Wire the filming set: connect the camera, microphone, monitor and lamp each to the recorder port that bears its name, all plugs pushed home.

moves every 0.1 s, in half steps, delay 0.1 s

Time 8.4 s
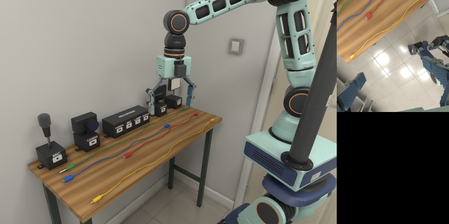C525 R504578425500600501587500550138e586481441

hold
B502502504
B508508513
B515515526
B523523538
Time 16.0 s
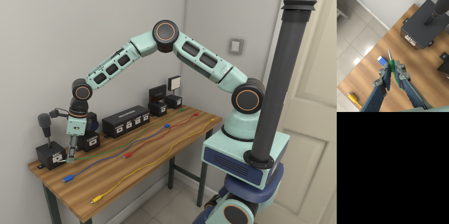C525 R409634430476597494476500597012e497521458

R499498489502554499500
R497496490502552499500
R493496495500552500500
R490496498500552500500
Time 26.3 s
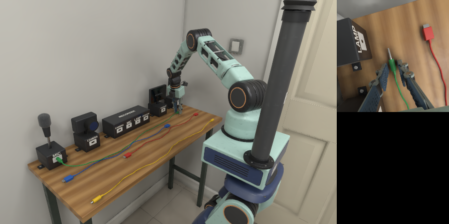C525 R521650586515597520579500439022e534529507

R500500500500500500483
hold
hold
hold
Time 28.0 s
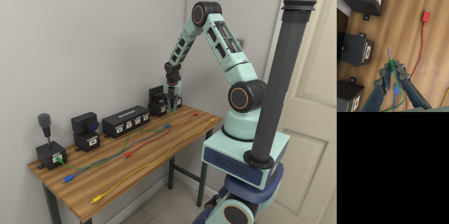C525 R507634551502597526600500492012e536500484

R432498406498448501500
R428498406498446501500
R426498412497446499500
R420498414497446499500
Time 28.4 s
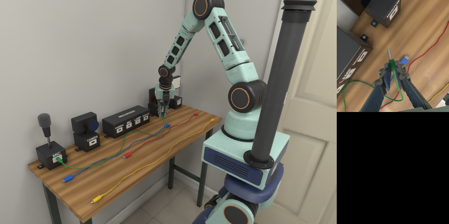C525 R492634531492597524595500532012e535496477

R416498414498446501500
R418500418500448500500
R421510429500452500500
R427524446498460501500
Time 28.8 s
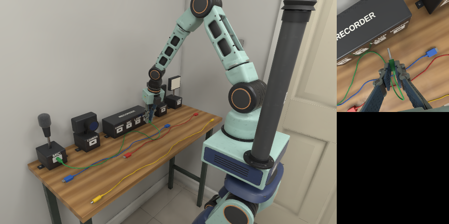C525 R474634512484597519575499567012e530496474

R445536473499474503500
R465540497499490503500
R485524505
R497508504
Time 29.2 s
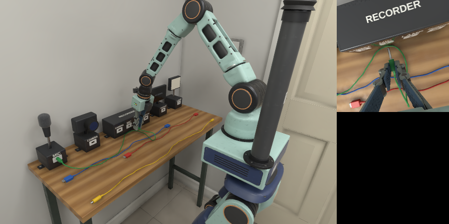C525 R463641507481597515563500578012e525502477

hold
R502500499500500500500
hold
R501500502
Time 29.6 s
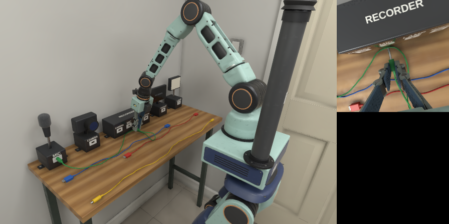C525 R463641508480597516563500578012e525502477

R497500504500498500500
R495502507
R493502508
R492500506499500498500
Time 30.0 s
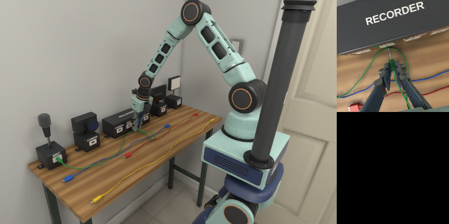C525 R462641509480597515562500578012e525503479

R490500507
R490500507
R493500508
R493500508
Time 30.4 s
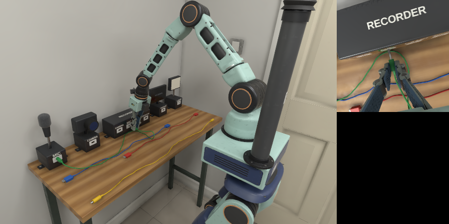C525 R460641510481597515562500578012e524505480

R490500507
R490500507
R490500507
R489500510503500501500
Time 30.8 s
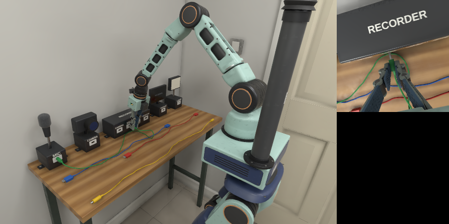C525 R459641511482597515562500578012e524506481

R487500511
R489498510
R487498511
R484498512
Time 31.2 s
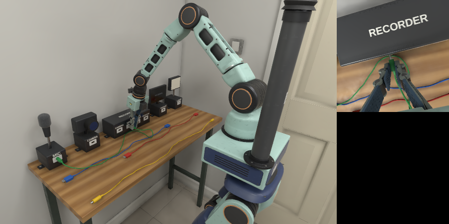C525 R458641512482597515562499579012e523507481

R482498513
R479498517
R477498518502500504500
R477496518
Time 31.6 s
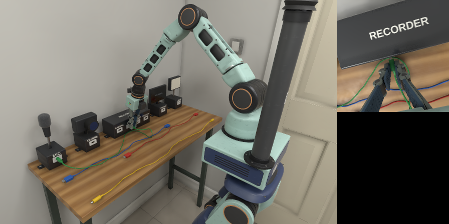C525 R456641514483597515562499578012e522508482

R480496514501500502500
R482496513
R480496514
hold
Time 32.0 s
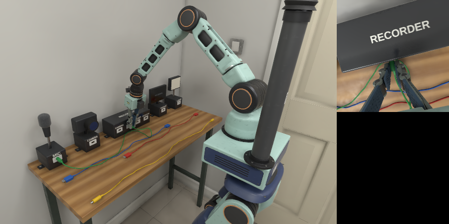C525 R455641514484598514562499578012e522509483

hold
R492496506
R500498500
R501498497
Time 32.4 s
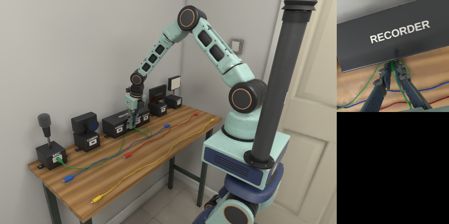C525 R455641514483597515562499578012e522508482

R499498498501500502514
hold
hold
hold
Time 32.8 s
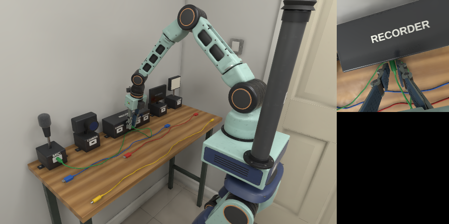C525 R455641514482597515562499578027e522508482

hold
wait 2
R507474492
R510448480500496500503
R496446451500480500503
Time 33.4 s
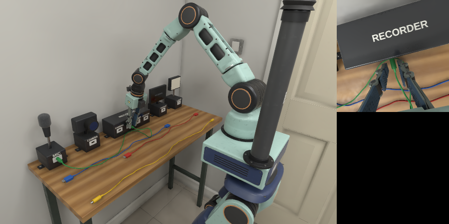C525 R456635512481597515561499579028e525503479

R477466420500466500504
R459482398500454500500
R451492390500450500500
R448496389499448498500
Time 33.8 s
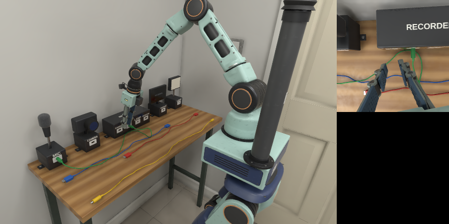C525 R449630492477597509534499594032e525500474

R448498388497446499503
R447498390498448501500
R445500391498448501500e470526503
R439500394498448501500
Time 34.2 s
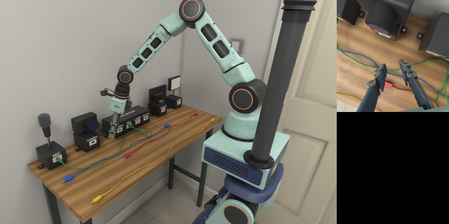C525 R437630467476597500494499600035e520504473

R438502396498448501500
R436502396498448501500
R436504400498448501500
R435504403498448501500
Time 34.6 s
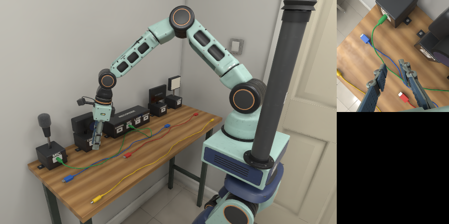C525 R424630445479597490456500590035e509514472

R433506404499450503500
R437512408499452503500
R449520423500460500500
R465530450501474502500
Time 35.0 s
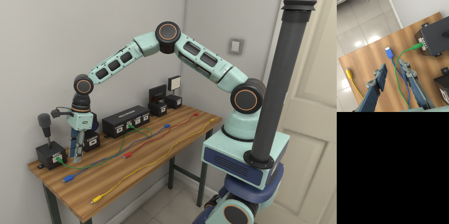C525 R411633425484597483427500569035e496528466

R483536475499486503500
R494524492e491524504
hold
hold
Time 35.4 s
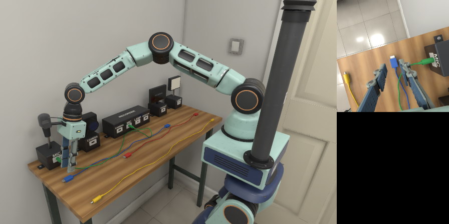C525 R408638422485597481423500564035e493534465

hold
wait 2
R501500502
hold
hold
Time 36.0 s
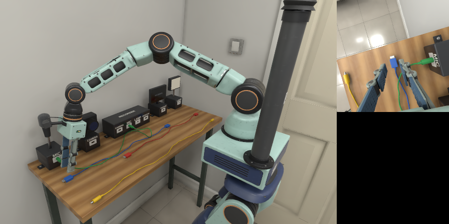C525 R408638422484597481423500564035e494533465

hold
R502518499500500500496
R502534499
R502540499
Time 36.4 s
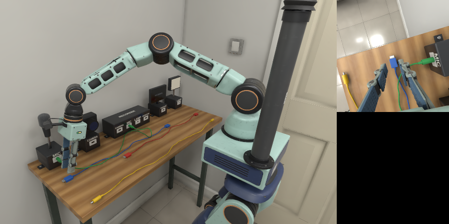C525 R409642422484597481423500564031e493535465

R500534500500498500500
R500528500
R500522500
R500512500
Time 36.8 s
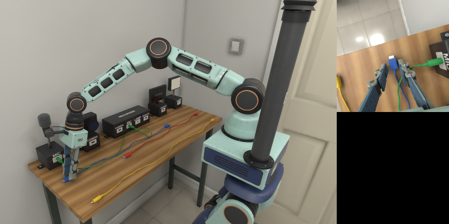C525 R409648422485597481423500564031e491539465

R500506500
hold
hold
R500500500500500500469
hold
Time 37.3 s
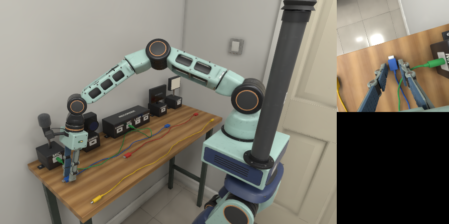C525 R409649422484597481423500564031e491539465

hold
hold
hold
hold
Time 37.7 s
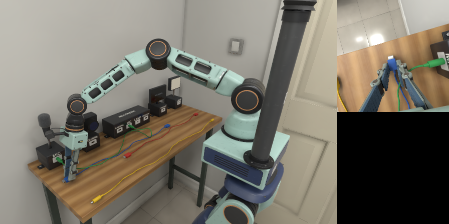C525 R409649422484597481423500564020e491539465

hold
hold
R500472500500504500500
R501444502500512500500
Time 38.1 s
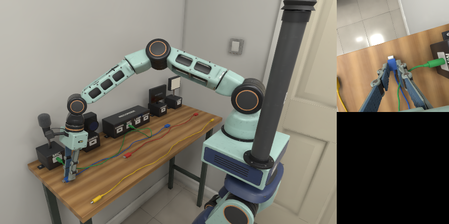C525 R409647422484597481424500564020e492538465

R505430506500532500500
R509436509500552500500
R508450512502564499500
R508466512501568497500
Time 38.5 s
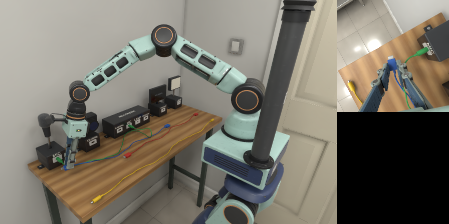C525 R410633424478597488450500587020e497523460

R511478517499570498500e515454462
R513482523500570500500e515460462
R518488533502568499500e515462462
R526492545502568499500e516466465
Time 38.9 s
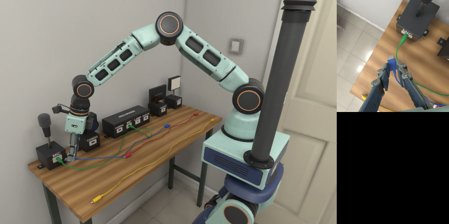C525 R413629429476597500500500600020e500514452

R538500568502568499500
R547506588500564500500
R554512601500556500500
R550518602501544497500
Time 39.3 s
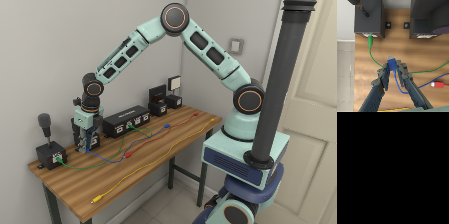C525 R423630447478597511546500589020e505507450

R531528596501534497500
R509538582502526499500
R490538561502516499500
R480528536
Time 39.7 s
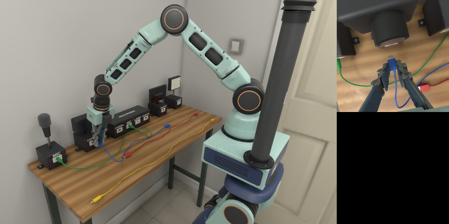C525 R425638465482597515563499578020e503511454

R486516516
R495506504
hold
hold
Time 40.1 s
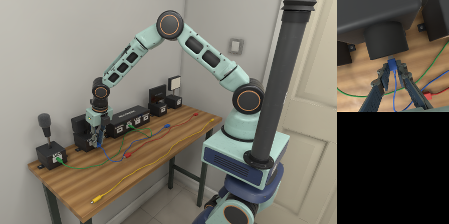C525 R424640467482597516563499578020e502513455

hold
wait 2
R499500498
hold
hold
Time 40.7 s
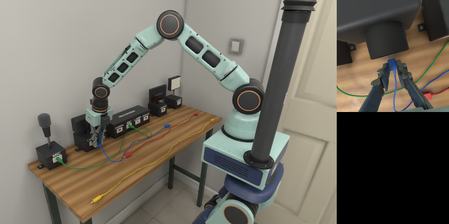C525 R424640467482597516563499578020e502513455

hold
R499500503
R496500506501502502500
R495500507
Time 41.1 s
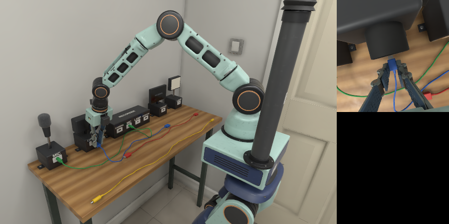C525 R423640467481597516564499577020e502513455

R492500506
R492500506
R492500506
R493498508
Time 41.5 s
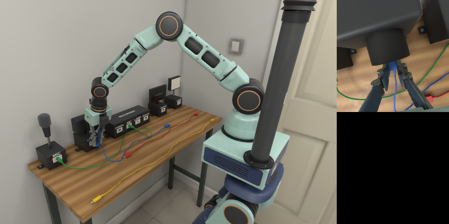C525 R422640468481597516564499577020e501514456

R491498509
R489498510
R487498511
R485498514501500502500
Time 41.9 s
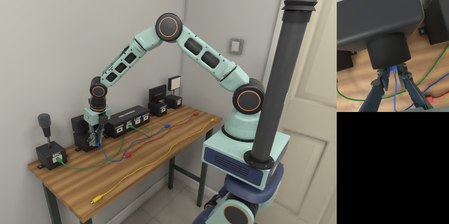C525 R421640469482597516564499577020e500516457

R483498515
R482498518501500502500
R484498517
R484498517
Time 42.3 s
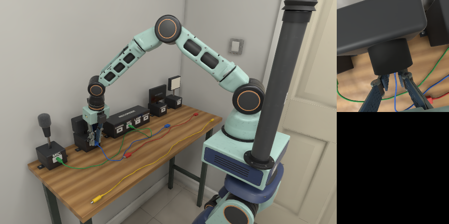C525 R420639470484598514563499577020e500517458

hold
hold
R493500508
R500500500
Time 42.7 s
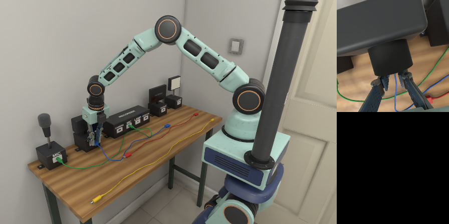C525 R420639470484598515563499577020e500517458

R499500498
R500500500500500500514
hold
hold
